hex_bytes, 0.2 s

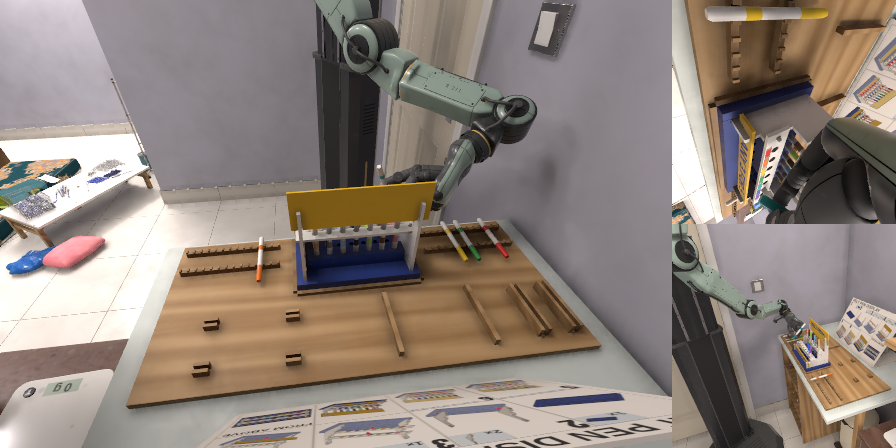R 106 342 550, -96 17 22, -9 56 -83, 0, tips 20 44 148, 22 69 150, 8 53 78, -13 50 69. Base. Camera 489, -1 62 79, 100 1 0

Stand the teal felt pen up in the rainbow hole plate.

7B47D587A7E267E6D4FFF800800800800800800800800800800800800800800800
